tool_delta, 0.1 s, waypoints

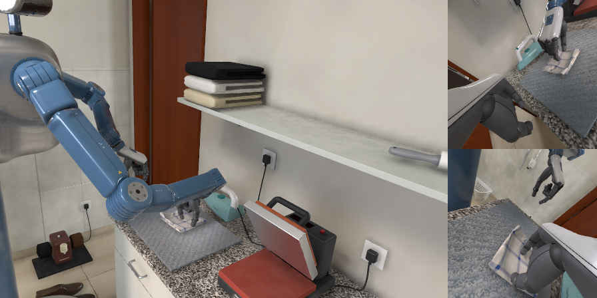R -109 823 1337, -2 100 2, -74 -3 67, 33, tips 21 29 177, 22 104 178, 9 62 105, -14 57 94, -30 55 84. L -392 738 1524, -1 100 0, -95 -1 -33, 24, tips 21 -35 177, 21 -98 178, 9 -62 105, -14 -57 93, -30 -56 84. Camera 862, 2 33 94, 100 -7 0

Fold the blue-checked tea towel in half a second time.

R500501493501499500501t500499500i500500500m500500501r500500501l500500500 L501500500500500499499t500502500i500500500m500500499r500500500l500500500
